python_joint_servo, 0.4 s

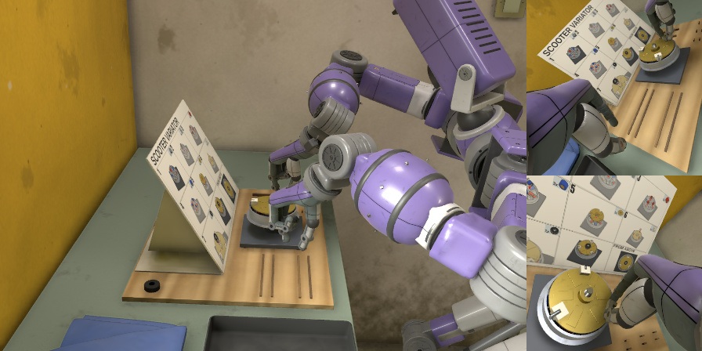R joints 142 26 -99 117 69 -100 118, 511 -54 103, 0 0 -100, 87 -49 0, 3, tips 15 35 124, 16 62 126, 6 45 62, -10 44 56. L joints 132 79 -78 125 93 -67 13, 471 239 150, 0 0 -100, -82 57 0, 11, tips 15 -28 124, 15 -65 125, 7 -43 74, -10 -40 66. Torso joints 252. Base. Camera 440 1114 657, 9 -91 -40, -99 -11 2
right.servo_j([2.476, 0.448, -1.721, 2.041, 1.200, -1.752, 2.063])
right.gripper.move(0.003)
right.move_thumb(0.015, 0.035, 0.124)
right.move_index(0.016, 0.062, 0.126)
right.move_middle(0.006, 0.045, 0.062)
right.move_ring(-0.010, 0.044, 0.056)
left.servo_j([2.300, 1.386, -1.360, 2.179, 1.615, -1.169, 0.221])
left.gripper.move(0.011)
left.move_thumb(0.015, -0.028, 0.124)
left.move_index(0.015, -0.065, 0.125)
left.move_middle(0.007, -0.043, 0.074)
left.move_ring(-0.010, -0.040, 0.066)
torso.move(0.252)
base.move(0.000, 0.000, 0.000)

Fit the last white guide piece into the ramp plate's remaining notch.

right.servo_j([2.475, 0.446, -1.721, 2.042, 1.201, -1.751, 2.065])
right.gripper.move(0.007)
right.move_thumb(0.015, 0.033, 0.125)
right.move_index(0.016, 0.064, 0.126)
right.move_ring(-0.010, 0.043, 0.056)
